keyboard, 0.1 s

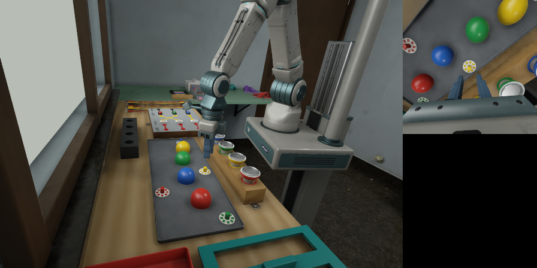R 51 326 627, 1 100 1, 33 -1 94, 28. Camera 408, 3 39 92, 100 -8 0

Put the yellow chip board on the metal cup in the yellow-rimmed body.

> a1 f5 q3
